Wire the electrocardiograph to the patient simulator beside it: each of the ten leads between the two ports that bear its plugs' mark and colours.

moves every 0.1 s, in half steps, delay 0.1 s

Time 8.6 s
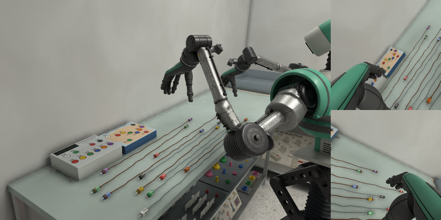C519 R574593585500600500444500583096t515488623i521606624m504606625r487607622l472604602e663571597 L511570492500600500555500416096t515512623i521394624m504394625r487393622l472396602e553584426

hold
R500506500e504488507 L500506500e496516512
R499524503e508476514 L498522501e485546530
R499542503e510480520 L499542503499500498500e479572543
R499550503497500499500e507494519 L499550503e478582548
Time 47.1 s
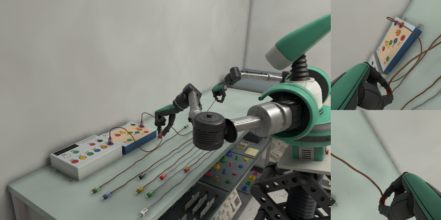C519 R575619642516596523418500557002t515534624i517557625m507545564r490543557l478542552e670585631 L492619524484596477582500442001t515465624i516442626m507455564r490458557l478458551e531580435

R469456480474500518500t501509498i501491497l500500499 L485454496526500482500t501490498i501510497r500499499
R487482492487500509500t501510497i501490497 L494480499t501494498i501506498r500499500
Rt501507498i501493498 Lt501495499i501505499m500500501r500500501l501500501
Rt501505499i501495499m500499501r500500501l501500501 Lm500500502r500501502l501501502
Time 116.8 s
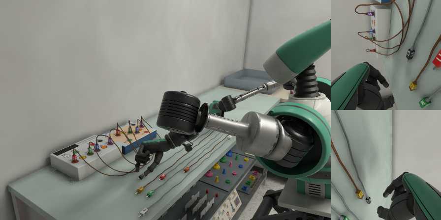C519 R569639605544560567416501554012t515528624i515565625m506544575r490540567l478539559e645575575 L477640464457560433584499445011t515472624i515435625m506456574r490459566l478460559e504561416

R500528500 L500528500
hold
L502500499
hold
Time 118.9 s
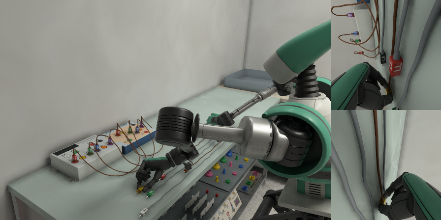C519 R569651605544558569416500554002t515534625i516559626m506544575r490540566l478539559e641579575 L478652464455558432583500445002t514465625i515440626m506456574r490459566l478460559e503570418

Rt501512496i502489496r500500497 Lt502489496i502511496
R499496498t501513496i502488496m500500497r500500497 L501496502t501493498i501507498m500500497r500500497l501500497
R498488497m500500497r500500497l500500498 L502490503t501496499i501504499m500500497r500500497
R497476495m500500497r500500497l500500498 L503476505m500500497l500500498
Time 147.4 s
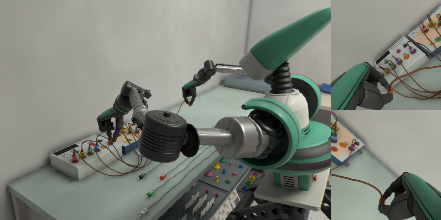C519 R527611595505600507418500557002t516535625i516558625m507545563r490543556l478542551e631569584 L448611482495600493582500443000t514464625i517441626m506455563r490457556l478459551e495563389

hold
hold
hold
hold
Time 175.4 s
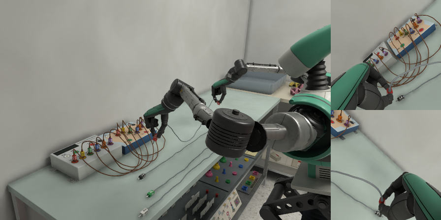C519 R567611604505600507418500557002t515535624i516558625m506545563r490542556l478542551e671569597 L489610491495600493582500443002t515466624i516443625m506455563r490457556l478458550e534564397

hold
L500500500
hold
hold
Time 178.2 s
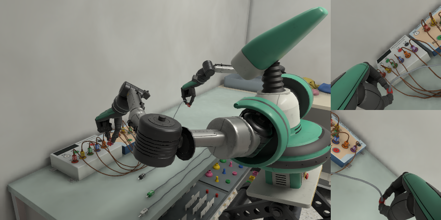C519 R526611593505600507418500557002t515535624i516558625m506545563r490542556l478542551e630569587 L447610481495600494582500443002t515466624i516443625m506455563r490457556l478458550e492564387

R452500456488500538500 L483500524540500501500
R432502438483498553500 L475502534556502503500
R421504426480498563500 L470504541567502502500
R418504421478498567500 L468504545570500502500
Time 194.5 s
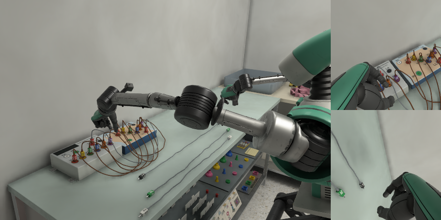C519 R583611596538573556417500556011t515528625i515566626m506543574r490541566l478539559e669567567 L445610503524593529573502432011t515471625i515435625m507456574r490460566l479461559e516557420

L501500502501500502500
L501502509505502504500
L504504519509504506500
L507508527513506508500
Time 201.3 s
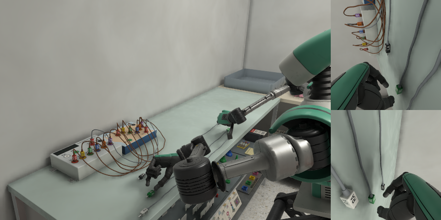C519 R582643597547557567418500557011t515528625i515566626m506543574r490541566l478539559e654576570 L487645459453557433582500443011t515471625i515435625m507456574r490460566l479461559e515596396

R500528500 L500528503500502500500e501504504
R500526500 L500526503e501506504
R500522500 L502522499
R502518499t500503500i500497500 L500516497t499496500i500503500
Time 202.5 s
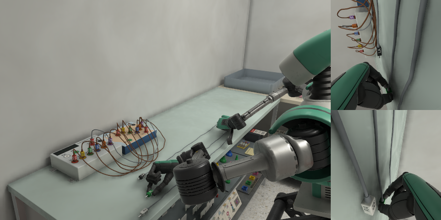C519 R582651597546557568417500556002t515535625i515560626m506544574r490541566l478539559e652578571 L487652460452557434581500442001t515464625i515440627m507456574r490460566l479461559e516598398

Rm500500497l501500497
Rm500500497r500500497 Lt501488496i502513495m500500497r500500497
R499492498i502489497m500500497r500500497l501500498 L502494499m500500497r500500497l501500497
R497482495t501511497m500500497l500500498 L503486500m500500497
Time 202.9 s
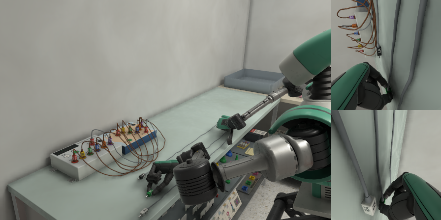C519 R582651597546557568417500556001t515536624i516559625m507544570r490541562l479539556e652578571 L487652460452557434581500442000t515463624i516440626m507456570r491460562l479461557e516598397

R494468492m500500497r500500497l500500498 L505468507t502490497i502511497m500500497r500500497
R489456488495500503500 L504454509505500497500t501493498i501508498m500500497r499500497l500500498
R478440479482500513500m500500497r500501497l500501498 L497436509518500487500t501495499i501506499m500500497r499499498l500499499
R463424472469500522500 L487424506531500478500i501507498
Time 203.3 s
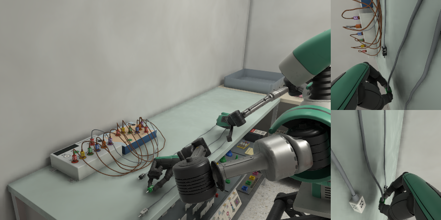C519 R580644595545560566417500556001t515536624i516559626m507544567r490540559l479539554e654576570 L488645461453560435581500442001t515464624i516440626m507456567r490460559l479461554e515595395

R454416466459502529500m500500497l500501498 L481414504541500471500t501494498r500498500l500499500e504456439
R450418464454502532500t502511496r499501498 L477414502546500468500m500500501e509458435
R449420462451500534500 L475414503549498466500t501492498e513462435
R452420465452500536500m500501499l500501499 L475418503549498466500t501493498i501506498e517468440
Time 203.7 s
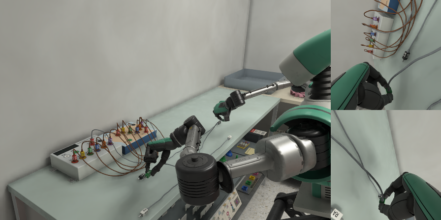C519 R570628587531584544418500557001t515536624i516559626m507544564r490542557l479541552e659571570 L484629463468584456581500442001t515465624i516441626m507456566r490458559l479460553e517586383

R453422467454502535500 L477420502548500467500
R457430469456502531500 L478428500544500469500
R466448475466500524500 L483444500534500476500t501493498i501508498
R477466484477500516500 L488462501523500484500t501494498i501507498
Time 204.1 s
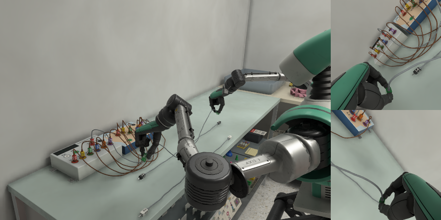C519 R561615580512598518418500557001t516536624i516559626m507545563r490542556l478542551e661569569 L481615465488598483582500443001t515464624i516440626m507456567r490458559l479460553e520582375

R491484494489500508500 L494482502
R497494500 L498494501503500498500
hold
hold
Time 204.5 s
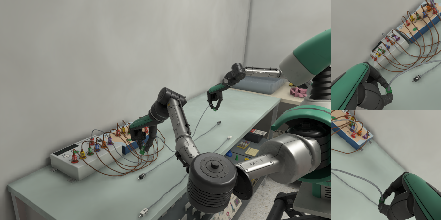C519 R558611578505600507418500557001t516536624i516559626m507545563r490542556l478542551e661569569 L479611465495600493582500443001t515465624i516441626m507456567r490458559l479460553e521582373

hold
hold
R502500499
L502502499
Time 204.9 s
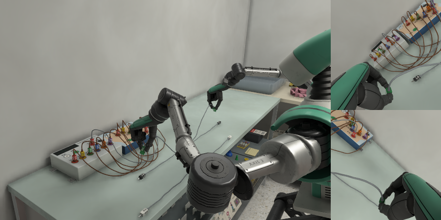C519 R558611578505600507418500557001t516536624i516559626m507545563r490542556l478542551e661569569 L480611465495600493582500443001t515465624i516441626m507456567r490458559l479460553e521582373

R502500499
hold
hold
hold
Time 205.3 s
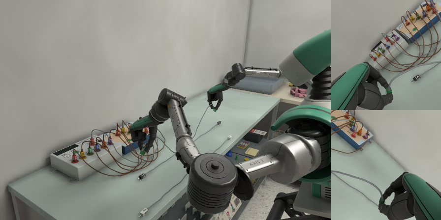C519 R558611578505600507418500557001t516536624i516559626m507545563r490542556l478542551e662569569 L480611465495600493582500443001t515465624i516441626m507456567r490458559l479460553e521582373

hold
hold
B501501500
B505505500
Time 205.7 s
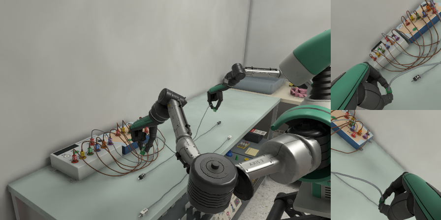C519 R558611578505600507418500557001t516536624i516559626m507545563r490542556l478542551e661569569 L480611465495600493582500443001t515465624i516441626m507456567r490458559l479460553e521582373

B512511500
B520518500
L492504499 B527524500
B532529500
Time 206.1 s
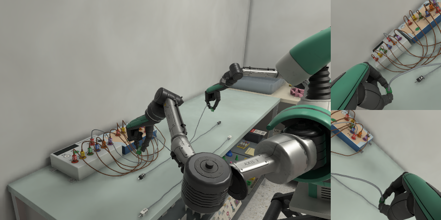C519 R551611577504600507418499557001t516536624i516559626m507545563r490542556l478542551e652569568 L473610464495600493582500443001t515465624i516441626m507456567r490458559l479460553e511582371

B536532500
B537534500
B537534500
B535533500
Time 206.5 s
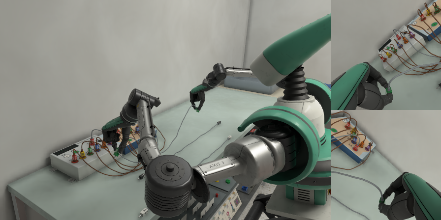C519 R531611574505600507418500557001t516536624i516559626m507545563r490542556l478542551e632569565 L452611462495600493582500443001t515465624i516441626m507456567r490458559l479460553e491582369

B533529500
B528525500
Rt502510497r500501500 B521519500
B513512500
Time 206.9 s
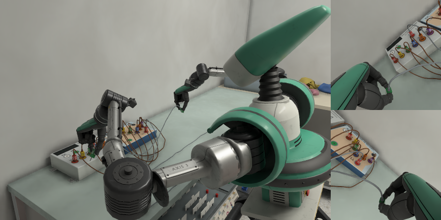C519 R513611572505600507418500557001t516536624i516559626m507545563r490542556l478542551e616569563 L434611459495600493582500443001t515465624i516441626m507456567r490458559l479460553e475582367

B506505500
hold
hold
hold
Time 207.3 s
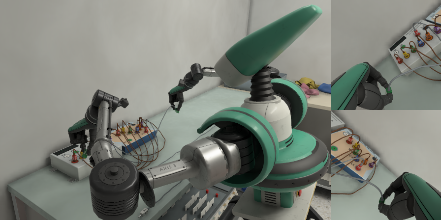C519 R510611571505600507418500557001t516536624i516559626m507545563r490543556l478542551e614569563 L432611459495600493582500443001t515465624i516441626m507456567r490458559l479460553e473582367

hold
hold
hold
hold
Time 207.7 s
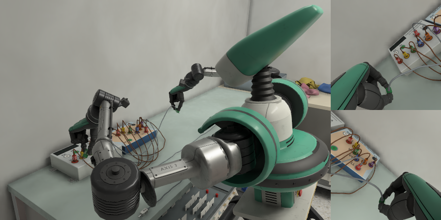C519 R510611571505600507418500557001t516536624i516559626m507545563r490543556l478542551e614569563 L432611459495600493582500443001t515465624i516441626m507456567r490458559l479460553e473582366

R490498490497500509500 L499498508510500500500
R475498474495500521500 L494498516522500500500
R452498453489498537500 L489498530539500500500
R434500434483498553500 L484498543554502501500
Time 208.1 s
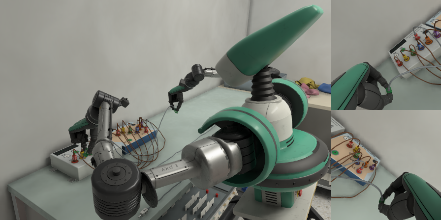C519 R506611568495600505418494557001t516536624i516559626m507545563r490543556l478542551e614570563 L431611462495600503582506443001t515465624i516441626m507456567r490458559l479460553e474582364

R422500423481498564500 L482500554566502503500t501493498
R418502418481498567500 L481500557570502502500t501492498i501508498
R416502417481498567500 L480500558570502502500t501491498i501509497m500500499r500500499l500499499
R415506420482496566500e456542506 L476502560568502504500t502489497i502511496m500500498r500499498
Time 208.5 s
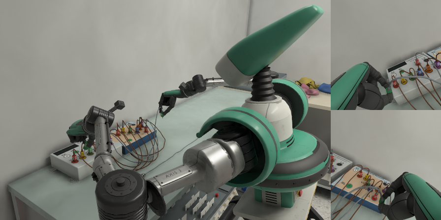C519 R489610552454588492426467559001t516536624i516559626m507545563r490543556l478542551e612576564 L427610475495588546581531450001t515464624i516441626m507456567r490458559l479460553e478586359

R413508434487496558500e437550505 L464508574559502505500t502488497i502512496m500500497l500499498
R411512452490496546500e425554501 L448514587545502505500t502487496i502512496
R413522480490498524500i501488495 L433522593524500500500m500499498r499499499e465548593
R420530504490500502500 L426528590504498492500
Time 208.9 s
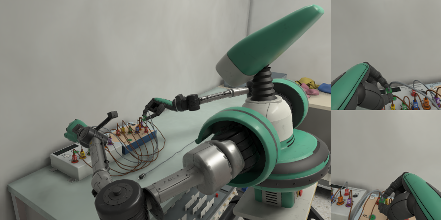C519 R470611539426565483440448561001t516536624i516559626m507545563r490543556l478542551e598585564 L419612491494566575580549464001t515464625i516441626m507456564r490457557l478459551e473596371

R438538519482502478500 L437532571486498476500
R457548522473502461500e438452495 L452540543473498461500e467456586
R470552523467500452500e438434492 L466542524467498452500e478470584
R474554523467500452500e436436486 L474550518466500451500
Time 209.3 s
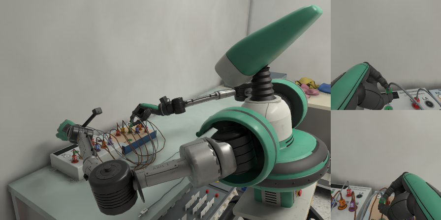C519 R459621542439574472433470568001t516535624i516558625m507545563r490543556l478542551e584578562 L407620503507574567588527460001t515464625i516441626m507455563r489457557l478458551e467590389

R480546516474502462500 L483546514473502461500
R490528510486502480500t500512497i502489497 L491530508
R498514501 L500512503495500496500t501489497i501510497r500500499
L502502499t501493498i501507498
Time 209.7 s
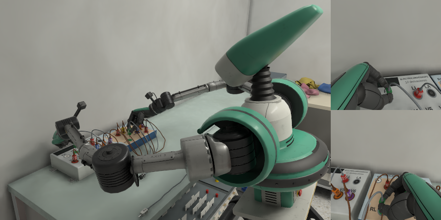C519 R456630545455580461429495571001t516535624i516558625m507545563r490543556l478542551e577574560 L404628506525580555590501457001t515464625i516441626m507455563r489457557l478458551e466590400

R503500498500500500500 Lt501494498i501506498m499501501r500501501l500500501
Lm499501502r500501502
L500500500m500501503l501501502
Lr500501502
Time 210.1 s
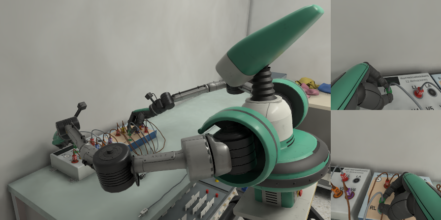C519 R456630544456581461429495571001t515536625i516559626m507545563r490543556l478542551e577574560 L405628506525580555591501457001t515465625i516441626m506456564r490458558l478459552e466590400

hold
hold
R498498497499500498500
R494500492499500496500
R489498488498500494500
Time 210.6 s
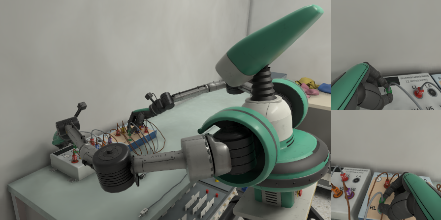C519 R456630544456581460429496571001t515536625i516559626m507545563r490543556l478542551e577574560 L405628505524580555591501458001t515465625i516441626m507456566r490458559l479460553e466590400

R486498483498500494500
R486498483498500494500
R489500484498500494500
R493500490498500494500
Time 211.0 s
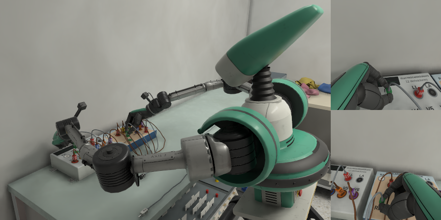C519 R453630541460582459429500570001t515536625i516559626m507545563r490543556l478542551e572573558 L405628505524580555591501458001t515465625i516441626m507456566r490458559l479460553e466590400

hold
R501498502
R506500508
R509502513
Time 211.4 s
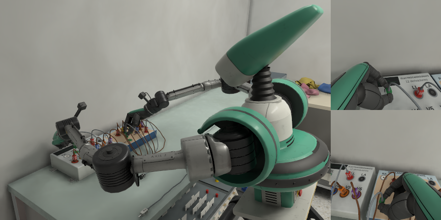C519 R453630540462583459429502570001t515536625i516559626m507545563r490543556l478542551e572573558 L405628505524580555591501458001t515465625i516441626m507456566r490458559l479460553e466590400

R512504514
R512502514e511496505
R512500514e511496505
R507498510e507496503
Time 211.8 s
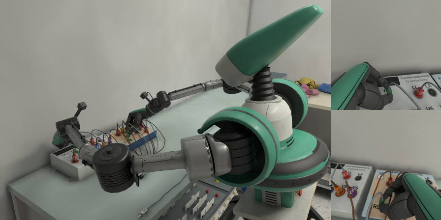C519 R455631543462583459429502570001t515536625i516559626m507545563r490543556l478542551e574572559 L405628505524580555591501458001t515465625i516441626m507456566r490458559l479460553e466591400

R503498505
hold
hold
hold
